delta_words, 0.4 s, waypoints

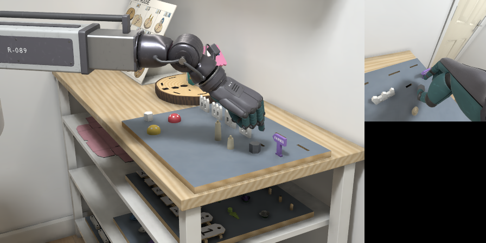R 144 421 1065, 20 92 35, 87 0 -50, 13, tips 16 27 121, 16 75 123, 7 36 85, -8 31 76, -18 32 69. Base. Camera 505, -1 36 93, 100 3 0

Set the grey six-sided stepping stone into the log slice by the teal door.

R right 8 down 23 near 15 cw 1 open 9t500492502i500501500m499500502r499500502l500501502 B500500500
